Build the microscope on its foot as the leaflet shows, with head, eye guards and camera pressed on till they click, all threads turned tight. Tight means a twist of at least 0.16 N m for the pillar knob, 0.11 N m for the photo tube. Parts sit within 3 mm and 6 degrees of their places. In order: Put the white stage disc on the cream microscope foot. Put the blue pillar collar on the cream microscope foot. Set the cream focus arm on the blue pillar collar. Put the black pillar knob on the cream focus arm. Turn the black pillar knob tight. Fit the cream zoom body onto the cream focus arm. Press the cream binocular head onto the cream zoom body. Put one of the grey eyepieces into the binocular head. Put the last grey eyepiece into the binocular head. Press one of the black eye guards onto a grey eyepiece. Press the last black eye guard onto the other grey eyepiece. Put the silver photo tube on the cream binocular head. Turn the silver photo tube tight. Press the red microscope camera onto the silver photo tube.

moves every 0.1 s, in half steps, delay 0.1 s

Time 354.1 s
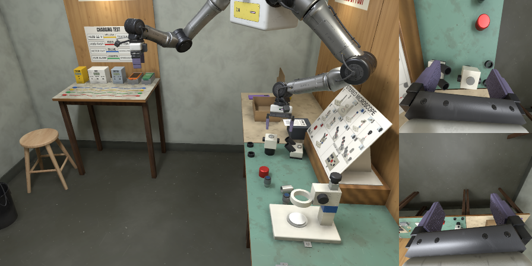C529 R423598607499600499498501600094e474580665 L589660542490593465403500526094e644578506

hold
L497512520
L492524542
L490534561
L489536563
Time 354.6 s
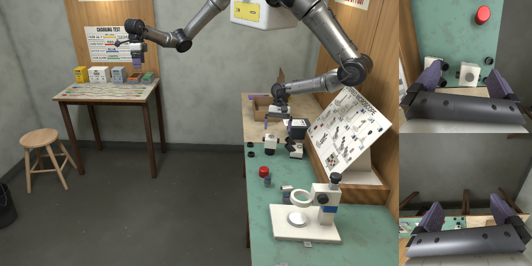C529 R423598607499600499498501600094e474580665 L588663548490593465403500526094e643581510

L491532557
L494526543
L497514523
L499504507
hold
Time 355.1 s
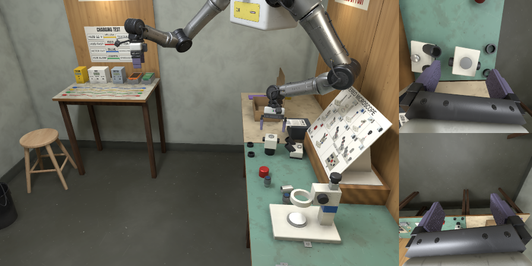C529 R423598607499600499498501600094e474580665 L586670559490593465403500526094e640588522

hold
hold
L498524496
L497548490
L496560489501498498500
L496558489
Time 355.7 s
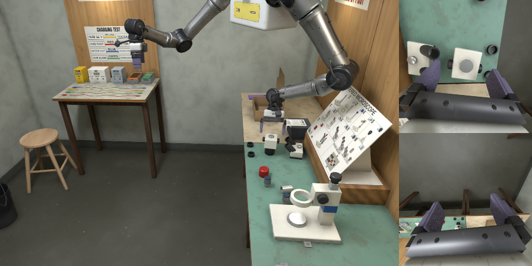C529 R423598607499600499498501600094e474580665 L586675558490593465403500526094e639589523

L496548492
L498532493
L500516497
hold
hold
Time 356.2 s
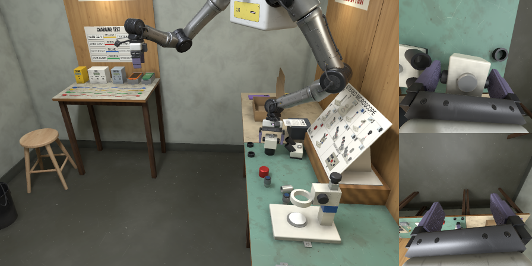C529 R423598607499600499498501600094e474580665 L585686556491594466403500525094e634593525

L500500500498500499460
L500500500498500499460
L500500500500500500460
hold
L500500500500500500460
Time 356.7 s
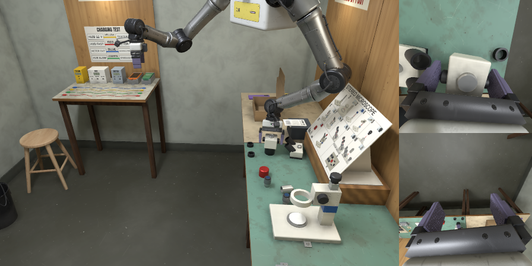C529 R423598607499600499498501600094e474580665 L585686556492593465403501525087e634593525

L500500500500500500490
L500500500500500500490
L500500500500500500490
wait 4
L499472494500498500500
L500442484500494500500
L501420457500484500500
